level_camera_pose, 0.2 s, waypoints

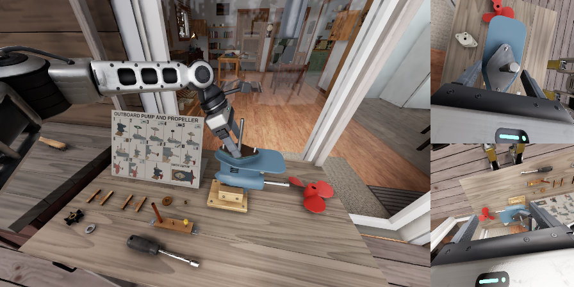R 115 -11 125, 0 100 0, -99 0 16, 110. L 66 253 344, 50 86 -9, -18 0 -98, 85. Base. Head 9 36. Camera 523, 0 60 80, 100 0 0
R529497281500600500401500516110 L516563336550586491482500402085 B500500500 E500500

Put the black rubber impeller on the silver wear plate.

L511557336550586492482501402085
